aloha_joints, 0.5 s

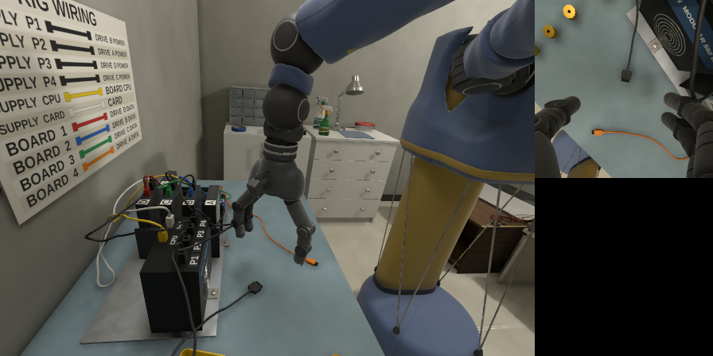R joints 114 24 107 107 58 10 -92, 390 -848 916, 4 -3 -100, -63 -78 0, 115, tips 0 -72 177, 15 65 178, -15 66 178. Torso joints 684. Base. Camera 787 -901 1231, -91 9 -41, 7 100 7
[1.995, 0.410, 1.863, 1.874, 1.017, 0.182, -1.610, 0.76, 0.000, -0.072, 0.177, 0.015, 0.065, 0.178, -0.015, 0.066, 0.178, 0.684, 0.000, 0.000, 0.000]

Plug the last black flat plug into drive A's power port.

[1.907, 0.467, 1.979, 1.759, 0.963, 0.132, -1.532, 0.51, 0.000, -0.056, 0.177, 0.015, 0.041, 0.170, -0.015, 0.043, 0.173, 0.684, 0.000, 0.000, 0.000]
